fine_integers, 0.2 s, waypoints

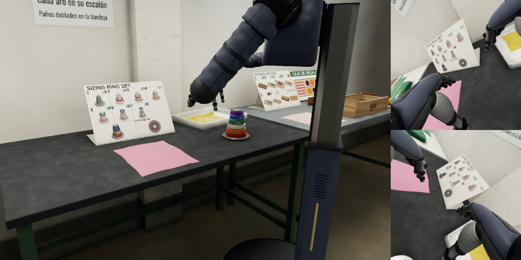R 433 -254 189, 8 2 -100, 96 26 9, 96, tips 15 -12 123, 21 106 124, 4 106 125, -13 107 122, -27 101 104. L 407 -74 189, 8 0 -100, -100 1 -8, 96, tips 15 12 123, 21 -105 125, 4 -106 125, -13 -107 122, -27 -101 104. Base. Camera -66 1130 453, 38 -88 -28, -92 -39 1
43268,-25371,18949,18732,24508,1029,9600,1533,-1220,12299,2121,10595,12414,379,10585,12502,-1276,10707,12179,-2723,10132,10384,40650,-7418,18931,-21733,21880,-889,9600,1460,1211,12296,2108,-10470,12457,387,-10578,12544,-1263,-10678,12197,-2729,-10106,10398,0,0,0

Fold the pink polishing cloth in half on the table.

43292,-25430,18925,18735,24508,1046,9593,1521,-1210,12245,2111,10625,12416,384,10603,12500,-1269,10703,12182,-2852,10408,10226,40667,-7480,18917,-21727,21875,-876,9600,1473,1145,12254,2116,-10621,12479,395,-10550,12463,-1256,-10673,12201,-2763,-10463,10180,-189,-5,575
